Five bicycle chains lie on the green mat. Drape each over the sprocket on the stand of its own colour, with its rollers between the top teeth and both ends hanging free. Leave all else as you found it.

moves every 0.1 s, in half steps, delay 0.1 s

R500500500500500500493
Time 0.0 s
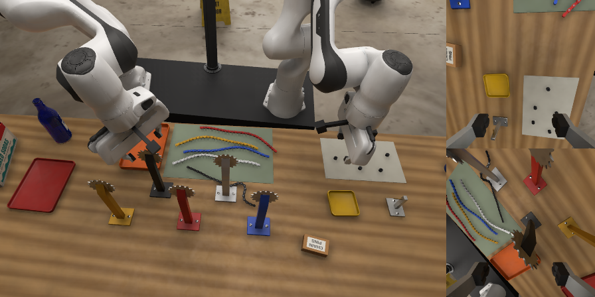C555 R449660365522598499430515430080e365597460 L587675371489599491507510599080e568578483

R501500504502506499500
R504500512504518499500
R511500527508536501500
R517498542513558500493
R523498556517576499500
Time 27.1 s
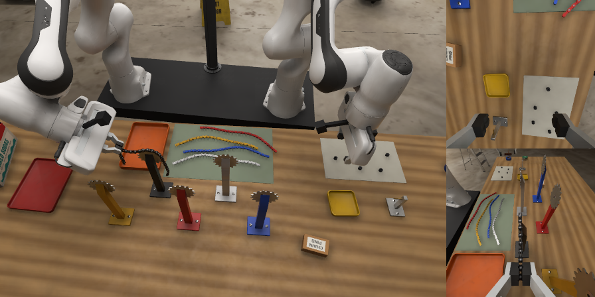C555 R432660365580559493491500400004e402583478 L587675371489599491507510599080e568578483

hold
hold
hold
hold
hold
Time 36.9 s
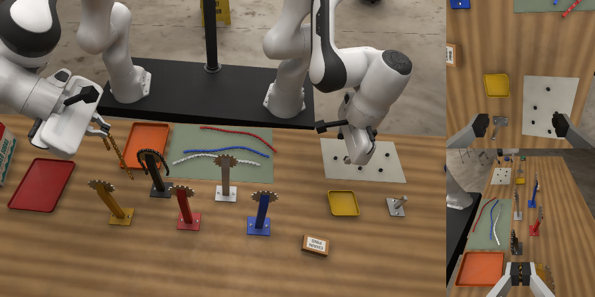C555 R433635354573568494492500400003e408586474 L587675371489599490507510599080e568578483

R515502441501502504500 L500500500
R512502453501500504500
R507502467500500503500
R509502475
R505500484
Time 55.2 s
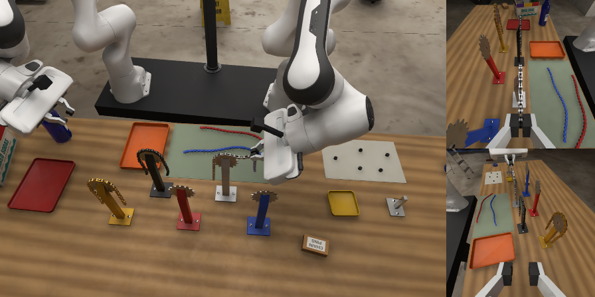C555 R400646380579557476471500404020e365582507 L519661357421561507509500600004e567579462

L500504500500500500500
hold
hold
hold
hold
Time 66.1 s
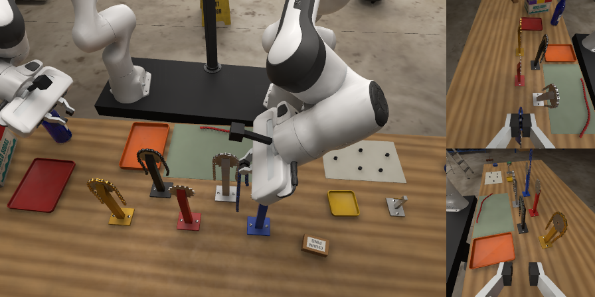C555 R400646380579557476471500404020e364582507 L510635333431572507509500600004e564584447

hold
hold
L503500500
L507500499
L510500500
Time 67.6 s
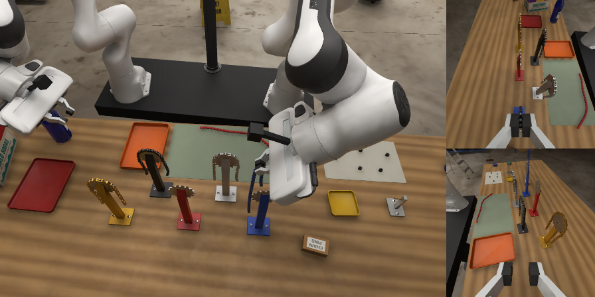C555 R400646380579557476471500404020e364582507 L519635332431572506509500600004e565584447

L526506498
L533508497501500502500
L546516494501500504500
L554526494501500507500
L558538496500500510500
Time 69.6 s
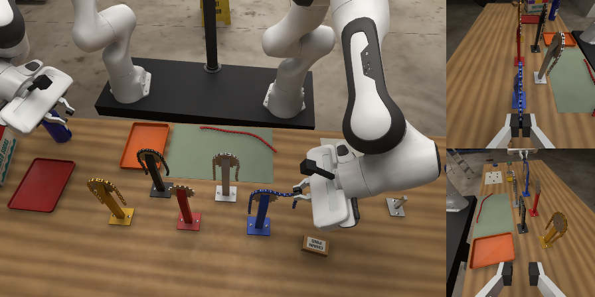C555 R400646380579557476471500404020e364582507 L543662330420559508509500600004e571589437

hold
hold
hold
hold
hold
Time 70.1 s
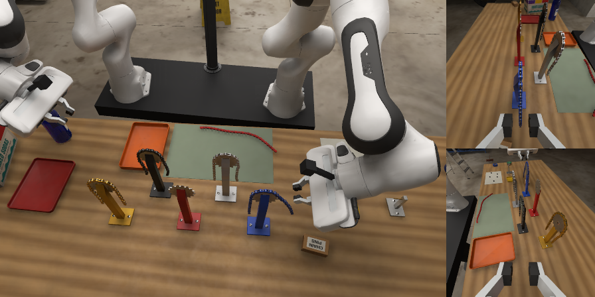C555 R400646380579557476471500404020e364582507 L543662330420560507509500600020e571589437

hold
hold
hold
hold
hold
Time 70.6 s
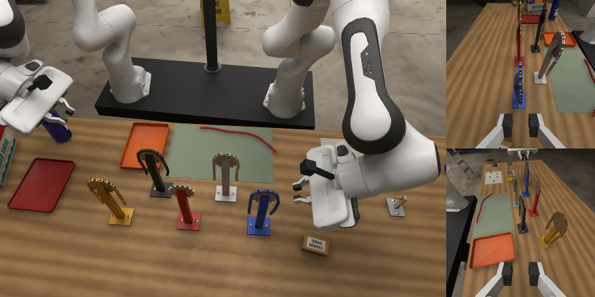C555 R400646380579557476471500404020e364582507 L543662330420560507509500600020e571589437

hold
hold
hold
hold
hold
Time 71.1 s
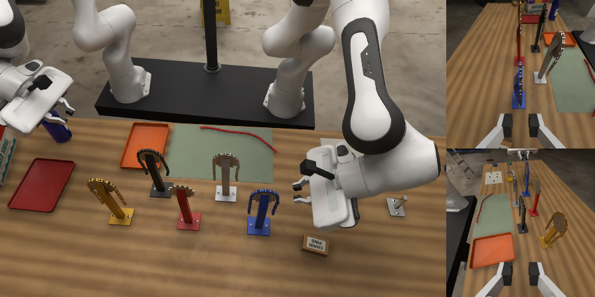C555 R400646380579557476471500404020e364582507 L543662330420560507509500600020e571589437

hold
hold
hold
hold
hold
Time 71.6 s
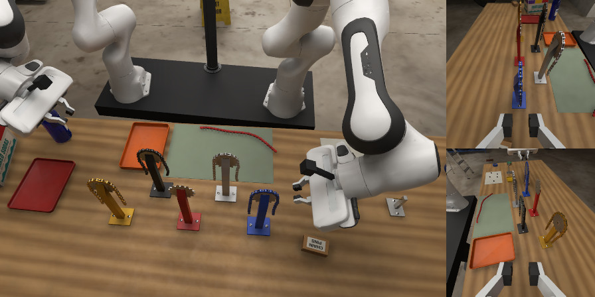C555 R400646380579557476471500404020e364582507 L543662330420560507509500600020e571589437

hold
hold
L500504510500502500500
L502512522499504498500
L503522540499508498500
L506532556499514496500
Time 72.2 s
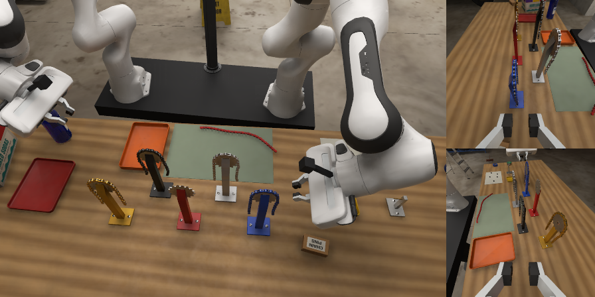C555 R400646380579557476471500404020e364582507 L543665335421560510513500599020e571587440

L508542572498518494500
L507546581499518496500
L506548586499520496500
L508550585498520494500
L508550585499520493500
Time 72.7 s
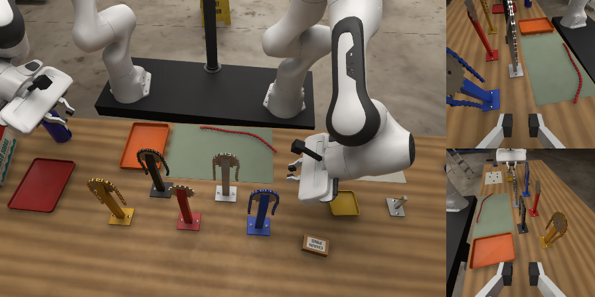C555 R400646380579557476471500404020e364582507 L545677356426564521529502596020e571584448

L508548585499520493500
L508548585499520493500
L508548585499520493500
L508548585499520493500
L507548584498520494500
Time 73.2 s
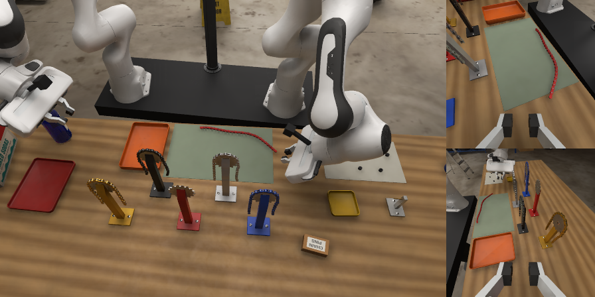C555 R400646380579557476471500404020e364582507 L547691380435568534547501588020e571581456

L506544576498518494500
L507538565501516494500
L504526545499512496500
L504514528
L501506512500502497500
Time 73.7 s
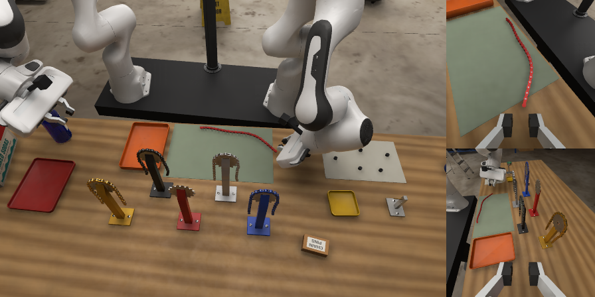C555 R400646380579557476471500404020e364582507 L549700395442571540557501582020e570580461

hold
hold
hold
L492504509
L480508520
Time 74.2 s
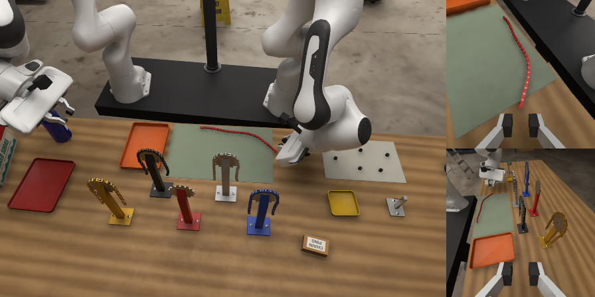C555 R400646380578557476471500404020e364582507 L548700396442571540557500582020e570580461

L462516539
L449524552
L447528559
L452528552
L467530536
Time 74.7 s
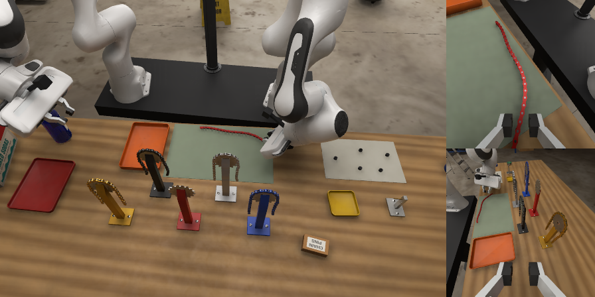C555 R400646380579557476471500404020e364582507 L536707409442571541557500582020e568579466

L480530520
L492524509
L497516502
L500510500
L500506500
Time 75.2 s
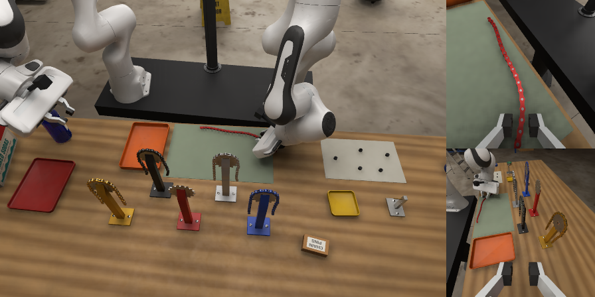C555 R400646380578557476471500404020e364582507 L533712412442571541557500582020e566579462

hold
L500502500
L500502500500500500493
hold
hold
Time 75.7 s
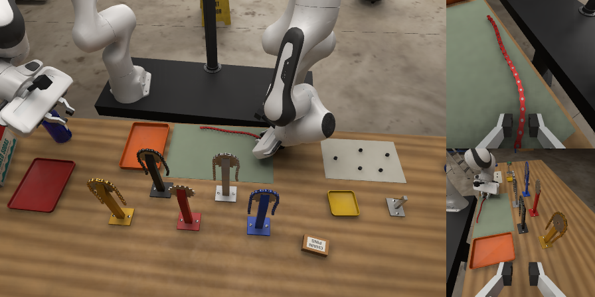C555 R400646380579557476471500404020e364582507 L533713412442571540557500582020e566580461

hold
L500500500500500500495
hold
L500500500500500500497
hold
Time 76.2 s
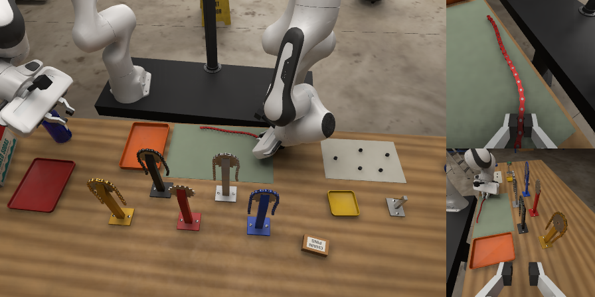C555 R400646380579557476471500404020e364582507 L533713412442571540557500582005e566580461

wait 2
L500496500500500500497
L499494498
L499488498
L495482496501498502500
L492470496500494503500
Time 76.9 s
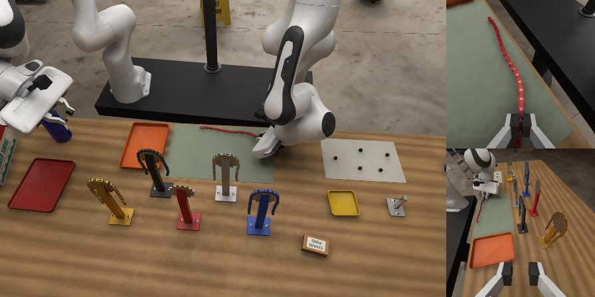C555 R400646380579557476471500404020e364582507 L533711412442571540557500582004e567579464

L488462494501492504500
L485450491502490503500
L480440488502486503500
L475428487502484506500
L471420485502482509500
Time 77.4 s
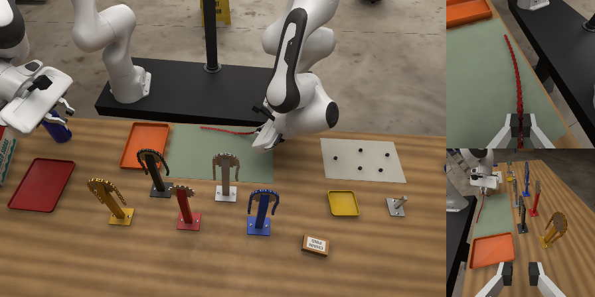C555 R400646380579557476471500404020e364582507 L528698409436569535548500588004e569578478

L465414481502478509500
L462410481502476509500
L459410476502476509500
L456414473502478509500
L452418471503480508500
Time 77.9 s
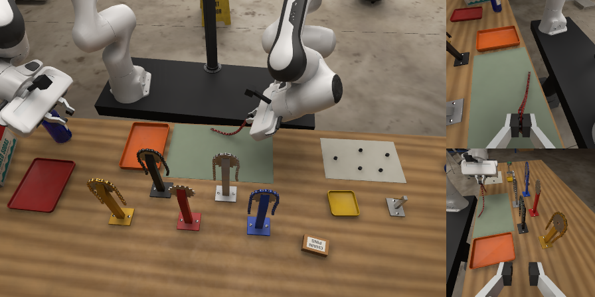C555 R400646380579557476471500404020e364582507 L518674404426564521528501596004e571580496

L448420469503480508500
L445426465501484507500
L441434460499486506500
L436442456501490504500
L430446453500494503500
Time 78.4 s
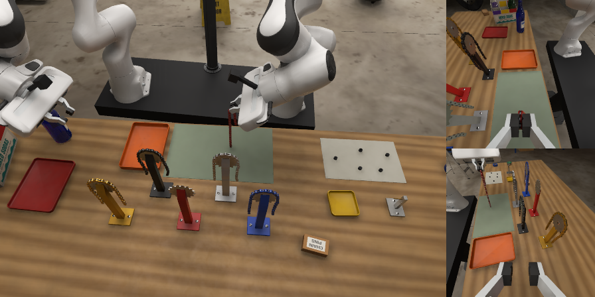C555 R400646380578557476471500404020e364582507 L503654394420559510512499599004e570580496

L430452448500496503500
L429458444498496501500
L431464440
L433468436499498498500
L436474431499498496500
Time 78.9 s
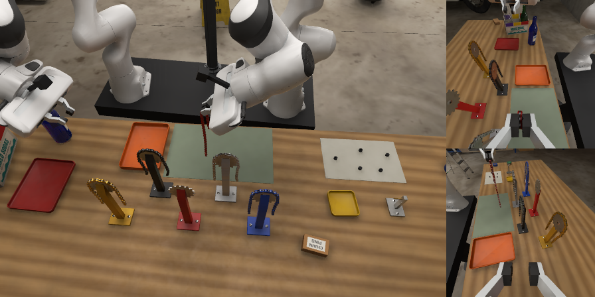C555 R400646380578557476471500404020e364582507 L484641379420559508510499600004e565578480

L441478427498500494500
L446484423498500494500
L452490418497498492500
L457494419497498492500
L461496424498500491500
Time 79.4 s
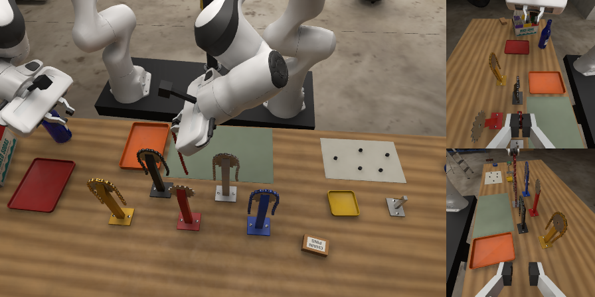C555 R400646380578557476471500404020e364582507 L469636359424565507509500600004e558581458

L465498429498500491500
L470500435497500492500
L477502447498498494500
L483504458499498496500
L485504468498500497500
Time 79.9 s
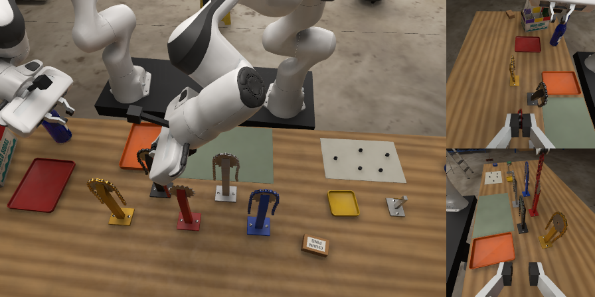C555 R400646380578557476471500404020e364582507 L460635342429571507509499600004e553588442

L490502477498500497500
L495500486
L497500492
L498502497
hold
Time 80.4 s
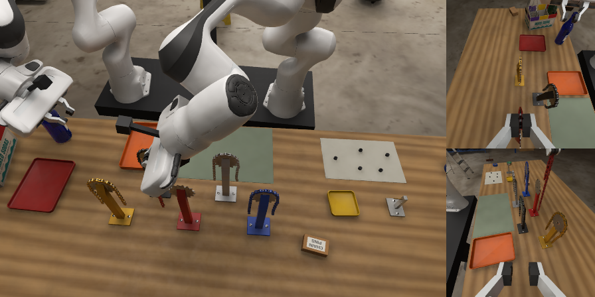C555 R400646380578557476471500404020e364582507 L458635338431572506509500600004e551590439

hold
hold
L502500499
L504500499
L506500498
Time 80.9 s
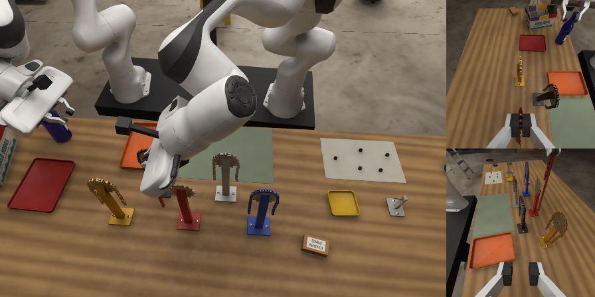C555 R400646380579557476471500404020e364582507 L458635337431572506509500600004e551590439

L507500499
L510500500
L513500500
L514498499
L516498498
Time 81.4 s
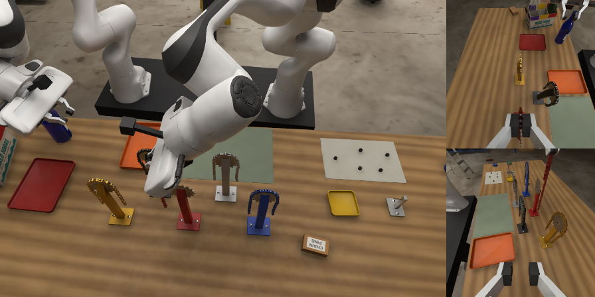C555 R400646380579557476471500404020e364582507 L461635337431572506509500600004e552589440

L518498497
L519500498
L519500498
L517500499
L519502498
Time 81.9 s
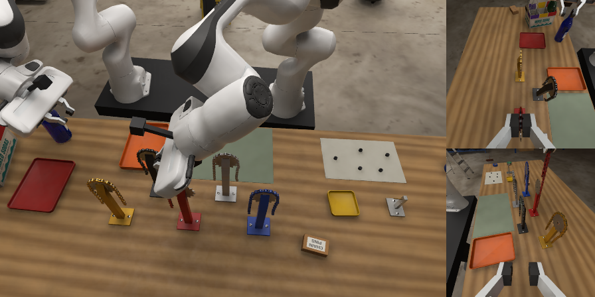C555 R400646380579557476471500404020e364582507 L465635337431572506509500600004e554588441

L519502498
L526502498
L532506498501500502500
L542514495501500504500
L551524494501500507500
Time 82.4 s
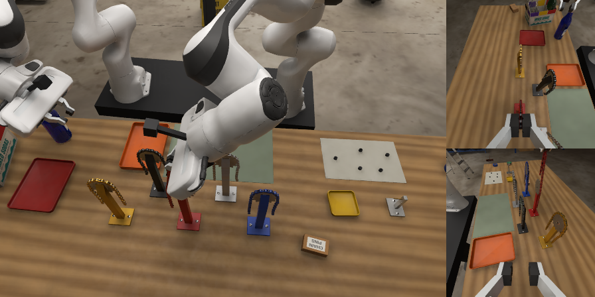C555 R400646380579557476471500404020e364582507 L473636336430571506509500600004e556587443

L556534494502500509500
L558540496503500510500
L549552495501500512500
L542560495501500512500
L529564498501500512500
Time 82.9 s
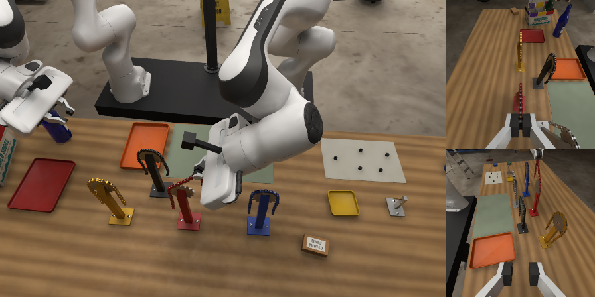C555 R400646380579557476471500404020e364582507 L487648335423564507509500600004e560586442

L519560498503500510500
L510548500502500506500
L504532499501500504500
L501514502
hold
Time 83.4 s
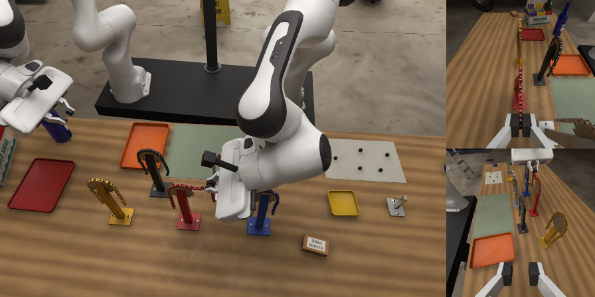C555 R400646380579557476471500404020e364582507 L491660335419558508509500600004e561588439

hold
hold
hold
L500500500500500500516
hold
hold
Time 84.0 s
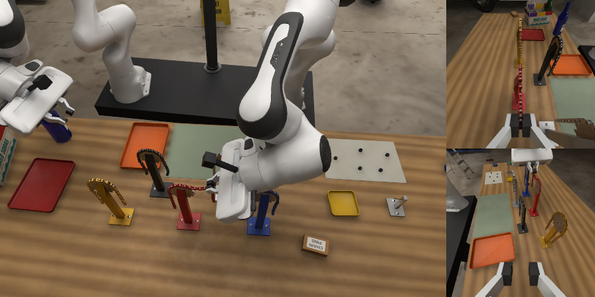C555 R400646380579557476471500404020e364582507 L491660335419558508509500600004e561588439

hold
hold
hold
hold
hold
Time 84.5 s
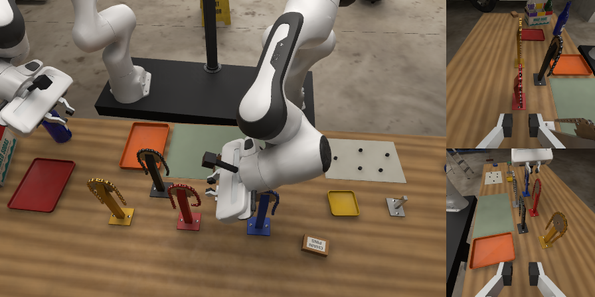C555 R400646380579557476471500404020e364582507 L491661335419558508509500600020e561588439

hold
hold
hold
hold
hold
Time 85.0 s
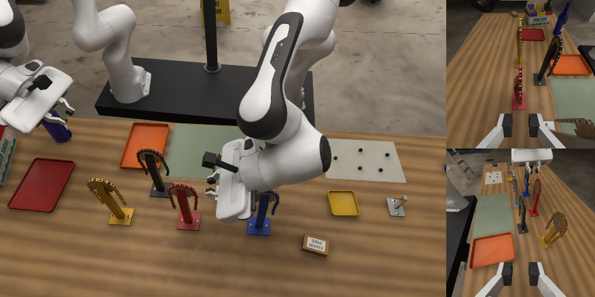C555 R400646380579557476471500404020e364582507 L491661335419558508509500600020e561588439

hold
hold
hold
hold
L502492503
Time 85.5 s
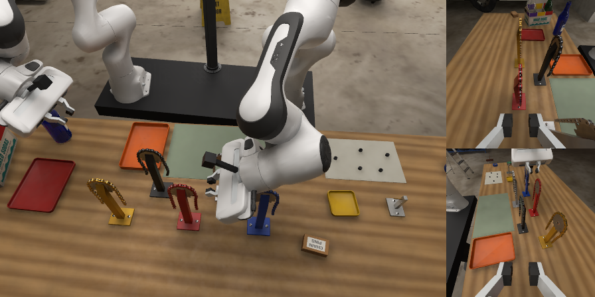C555 R400646380579557476471500404020e364582507 L491661335419558508509500600020e561588439

L508484507
L517472515500496500500
L524464524500492500500
L533458533500486500500
L539458538500482500500
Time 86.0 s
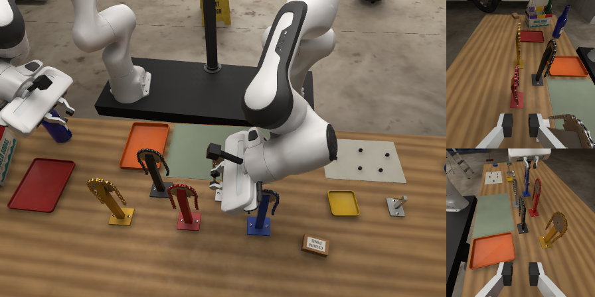C555 R400646380579557476471500404020e364582507 L495654339419558504505500600020e562583449

L541464539500482500500
L537470535500482500500
L526482523500486500500
L515488513500492500500
L506496505
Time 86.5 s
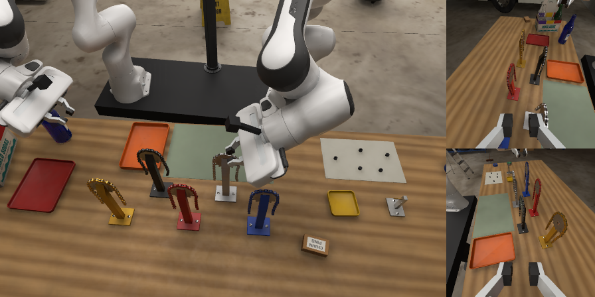C555 R400646380579557476471500404020e364582507 L504646347419557490489500599020e564579464

hold
hold
hold
hold
hold
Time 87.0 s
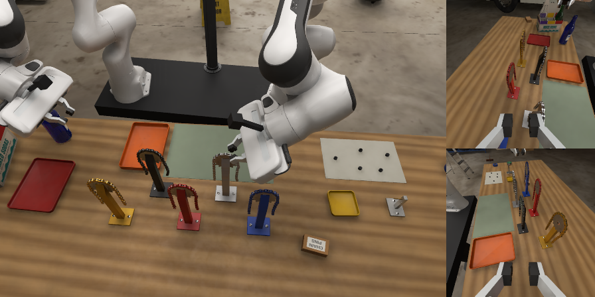C555 R400646380579557476471500404020e364582507 L505645348419558490488500599020e564579465

hold
hold
hold
hold
hold
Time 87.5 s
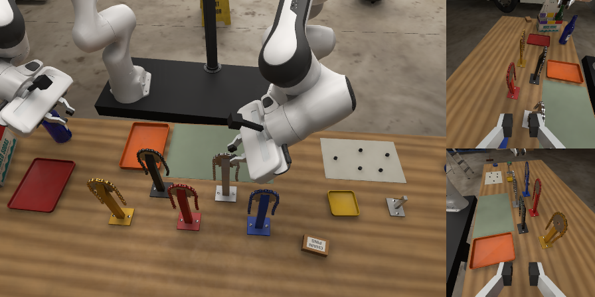C555 R400646380579557476471500404020e364582507 L504645348419558490488500599020e564579465

done
